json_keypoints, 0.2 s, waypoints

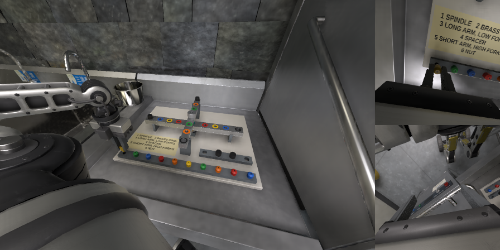R 210 -280 297, 0 0 -100, 0 100 0, 110. L 192 445 66, 1 0 -100, 47 -88 0, 17. Base. Head 40 38. Camera 106 56 414, 60 51 -62, 64 -77 0
{"right": {"points": [210.3, -280.2, 417.1, 210.5, -345.2, 297.2, 210.2, -215.2, 297.1]}, "left": {"points": [191.4, 445.2, 186.5, 201.0, 428.8, 66.5, 183.5, 461.6, 66.4]}, "base": [0.0, 0.0, 0.000], "head": [0.699, 0.665]}

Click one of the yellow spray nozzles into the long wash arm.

{"right": {"points": [210.4, -280.2, 417.4, 210.6, -345.2, 297.4, 210.3, -215.2, 297.4]}, "left": {"points": [216.3, 442.5, 212.5, 221.6, 433.6, 92.5, 212.2, 451.2, 92.4]}, "head": [0.697, 0.664]}
